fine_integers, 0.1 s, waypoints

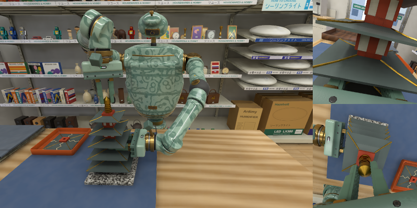R 610 -87 298, 0 0 -100, 51 -86 0, 21. L 610 -82 133, 9 -100 0, -100 -9 0, 45. Base. Camera 1048 128 459, -93 -11 -36, -11 99 0
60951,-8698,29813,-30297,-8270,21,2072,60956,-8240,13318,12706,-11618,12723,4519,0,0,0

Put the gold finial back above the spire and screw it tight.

60958,-8661,29784,-31201,3563,21,1287,60886,-8212,13256,12769,-11661,12667,3524,12,40,0
